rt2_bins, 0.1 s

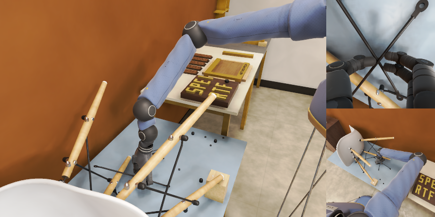R 744 -291 27, 18 0 -98, -35 93 -6, 16, tips 0 -22 158, 15 17 160, -15 17 160. Base. Camera 686 528 889, -5 -86 -51, -100 6 0

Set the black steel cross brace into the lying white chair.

0 128 128 130 128 128 128 253 128 128 128 128 128 128 128 128 128 128 128 128
